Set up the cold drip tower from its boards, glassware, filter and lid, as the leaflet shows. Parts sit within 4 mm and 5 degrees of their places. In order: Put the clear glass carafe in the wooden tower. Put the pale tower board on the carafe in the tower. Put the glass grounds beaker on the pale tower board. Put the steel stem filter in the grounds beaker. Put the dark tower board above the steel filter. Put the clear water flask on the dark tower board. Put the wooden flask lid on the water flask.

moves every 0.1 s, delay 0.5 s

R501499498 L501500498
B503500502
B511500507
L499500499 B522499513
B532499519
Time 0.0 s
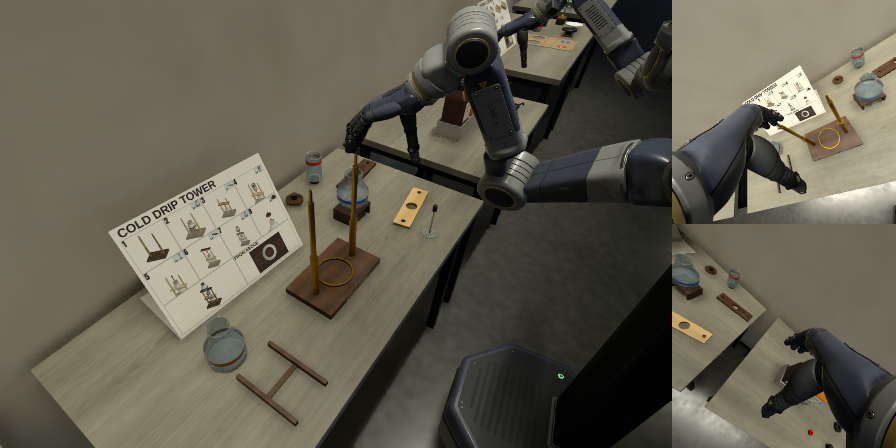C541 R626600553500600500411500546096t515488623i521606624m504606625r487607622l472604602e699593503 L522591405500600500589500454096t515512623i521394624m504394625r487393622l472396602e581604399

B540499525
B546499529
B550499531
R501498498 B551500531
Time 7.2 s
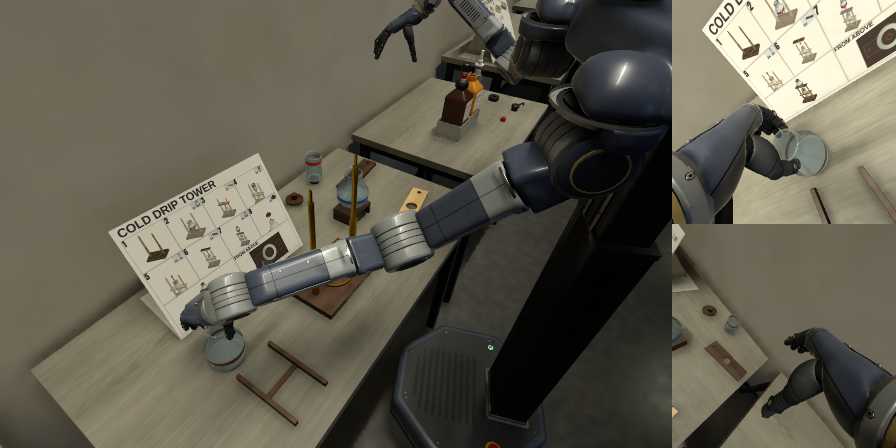C541 R544600561500600500403500526096t515488623i521606624m504606625r487607622l472604602e626593528 L437676365500600500582500443047t518483626i521421626m504422627r488407622l473406607e529617370

L500475499
L501468499
L501471499
L501480499
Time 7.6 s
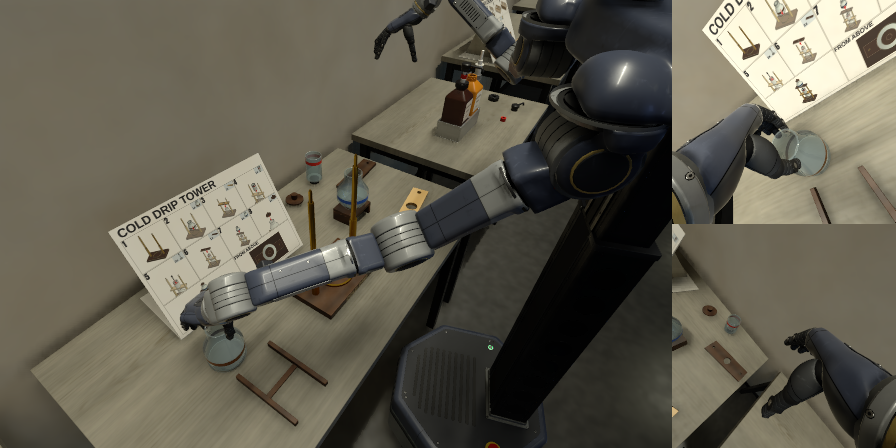C541 R544600561500600500403500526096t515488623i521606624m504606625r487607622l472604602e626593528 L437676365500600500582500443047t518483626i521421626m503422627r488407622l473406607e529617371

L500490499
L500496499
hold
hold
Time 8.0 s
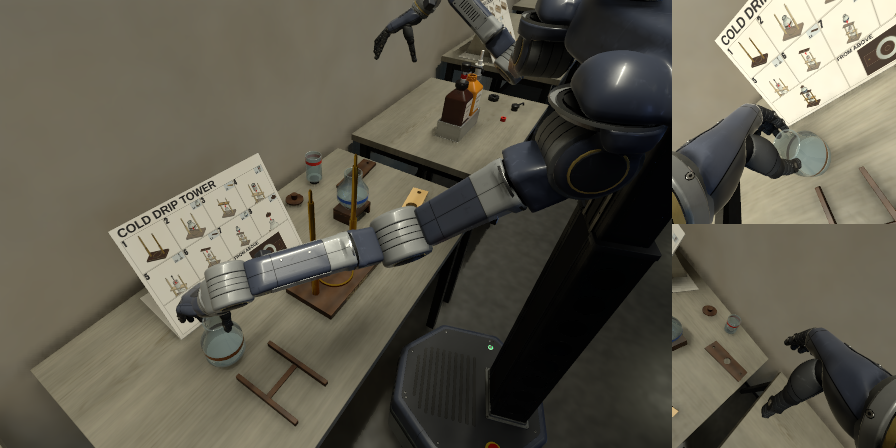C541 R544600561500600500403500526096t515488623i521606624m504606625r487607622l472604602e626593528 L437666365500600500582500443046t519483626i522421626m503423627r488407622l473406607e528616373

L501505499
L501511499500500501500
L502515498
L501516498500500501500
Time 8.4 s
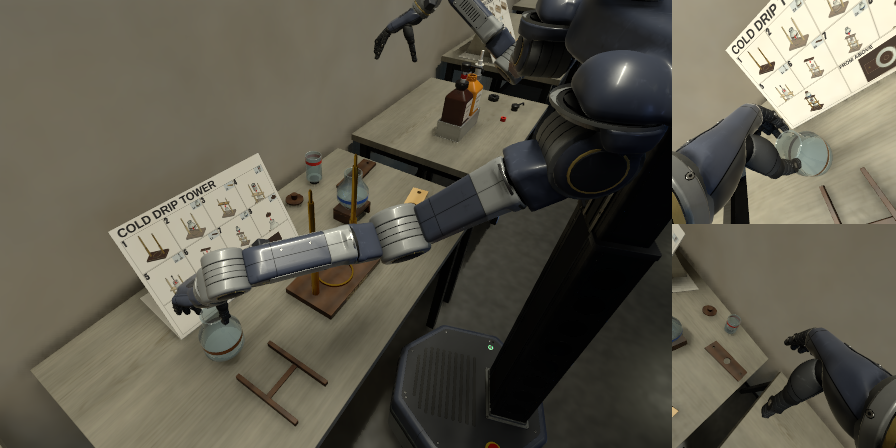C541 R544600561500600500403500526096t515488623i521606624m504606625r487607622l472604602e626593528 L437662365500600500582500443046t519483626i522421626m503423627r488407622l473406607e528615373

L501515498500500501500
L501512499
L501510499
L501508499
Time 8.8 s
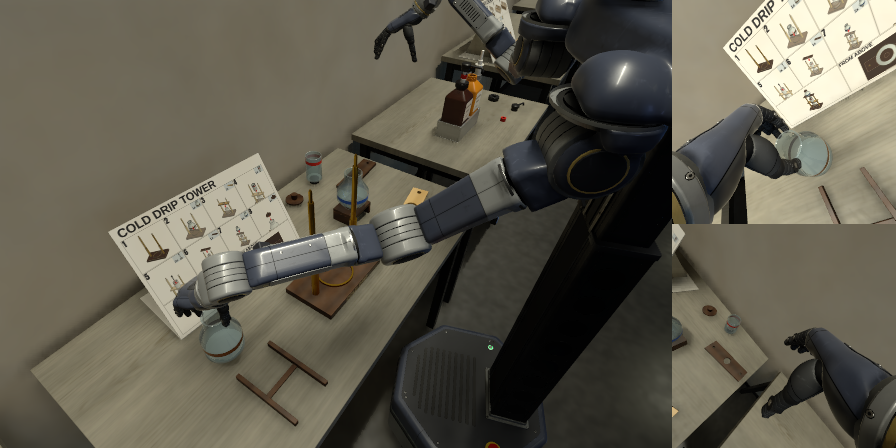C541 R544600561500600500403500526096t515488623i521606624m504606625r487607622l472604602e626593528 L437665365499600500582500443046t519483626i522421626m503423627r488407622l473406607e529616373

L501505499
hold
hold
Lt500492499i500504500m500504499
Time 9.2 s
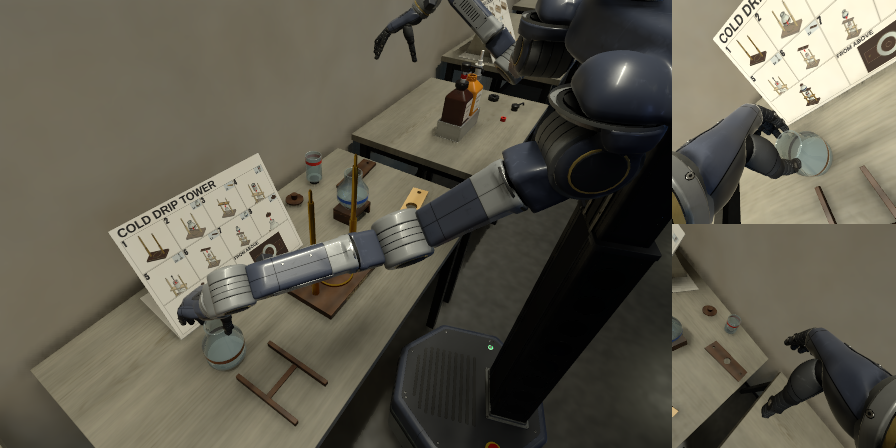C541 R544600561500600500403500526096t515488623i521606624m504606625r487607622l472604602e626593528 L437672364499600500582501443046t519483626i522421626m503423627r488407622l473406607e529617371

L501499499t500501500i500501500m500501500
Lt500502500i500498500m500498500r500498500l500499499
L501497500t500503500i500497500m500497500r500497500l500497499
L502490500t500503500i500496500m500496500r500495500l500496498
